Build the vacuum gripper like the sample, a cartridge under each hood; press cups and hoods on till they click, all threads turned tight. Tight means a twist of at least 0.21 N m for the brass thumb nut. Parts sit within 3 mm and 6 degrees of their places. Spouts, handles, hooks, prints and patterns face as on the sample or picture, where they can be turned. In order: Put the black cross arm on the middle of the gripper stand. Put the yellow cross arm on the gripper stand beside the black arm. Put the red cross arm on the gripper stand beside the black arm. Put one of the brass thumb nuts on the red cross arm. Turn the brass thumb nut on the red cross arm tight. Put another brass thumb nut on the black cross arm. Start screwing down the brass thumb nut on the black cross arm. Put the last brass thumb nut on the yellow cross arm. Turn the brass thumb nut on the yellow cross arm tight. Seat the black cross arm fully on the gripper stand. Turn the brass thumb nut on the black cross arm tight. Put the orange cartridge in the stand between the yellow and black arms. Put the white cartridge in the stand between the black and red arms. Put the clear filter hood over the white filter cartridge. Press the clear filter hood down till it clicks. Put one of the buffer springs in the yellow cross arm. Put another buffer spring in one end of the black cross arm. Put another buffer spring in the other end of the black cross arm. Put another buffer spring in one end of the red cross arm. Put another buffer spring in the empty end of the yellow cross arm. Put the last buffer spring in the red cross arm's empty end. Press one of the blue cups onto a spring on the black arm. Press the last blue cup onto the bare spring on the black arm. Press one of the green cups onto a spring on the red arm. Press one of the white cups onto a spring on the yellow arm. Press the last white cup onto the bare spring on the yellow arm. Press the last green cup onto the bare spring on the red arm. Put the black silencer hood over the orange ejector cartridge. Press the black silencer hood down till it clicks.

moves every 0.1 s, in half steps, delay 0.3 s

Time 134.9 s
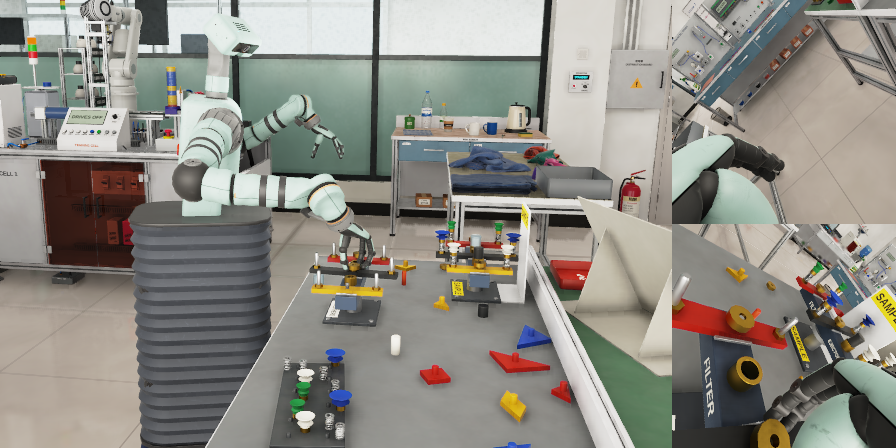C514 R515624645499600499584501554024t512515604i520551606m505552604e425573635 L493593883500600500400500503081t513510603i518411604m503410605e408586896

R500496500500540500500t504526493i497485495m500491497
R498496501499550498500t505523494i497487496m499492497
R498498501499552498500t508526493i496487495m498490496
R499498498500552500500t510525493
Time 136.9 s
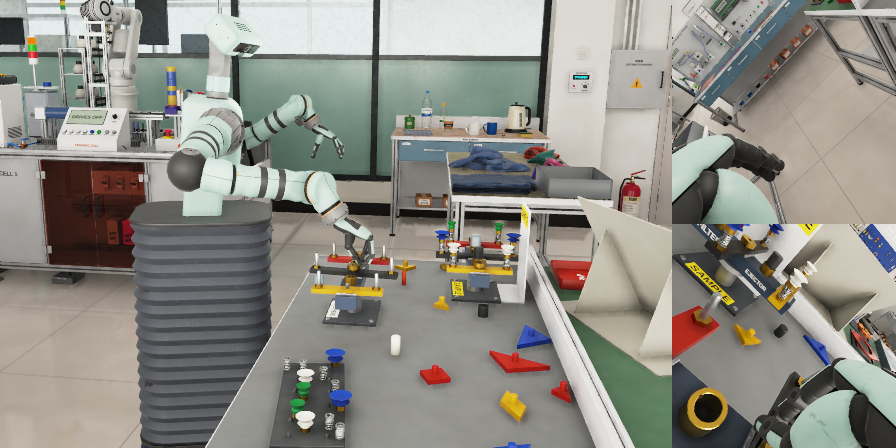C514 R517623646501600500597499478000t525538600i520539604m505547606e422567634 L494593883500600500400500503081t513510603i518411604m503410605e408586896

Ri493489494m498483490
Rt493517488i492490494m497483490
Ri492491495
Rt493517489
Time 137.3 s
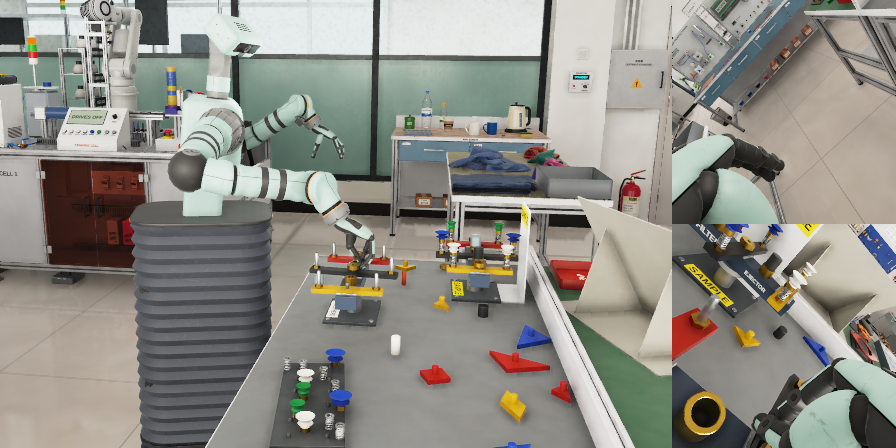C514 R518623646501600501597499478000t527538600i520537604m506543606e422567634 L494593882500600500400500503081t513510603i518411604m503410605e408586896

Rt492509493i494499499m498491493
Rt490490500i498515504m500507498
Rt491475503i499529506m501519500
Rt492473504i500530505m502521500
Rt494477503i501521501m501518500
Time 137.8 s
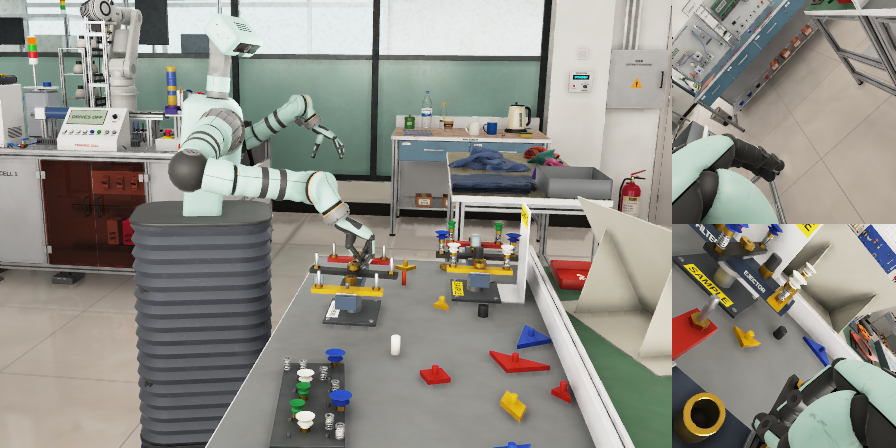C514 R518623646501600501597499478000t526538598i518537603m504544606e422567634 L494593883500600500400500503081t513510603i518411604m503410605e408586896

Rt494485502i500509499m500508500
Rt497496502i501504499m500502500
Rt499501501i501502498
Rt499504501i501503497
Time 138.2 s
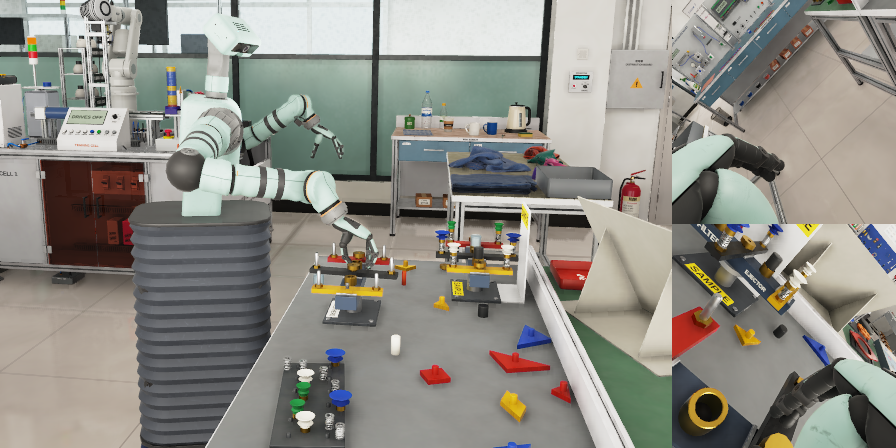C514 R516623646501600500597499477040t517512602i517565609m506565605e422567634 L493593883500600500400500503081t513510603i518411604m503410605e408586896

Ri502503496
Ri502502497
R498498499i501500500
R493500496t499501501i500498501
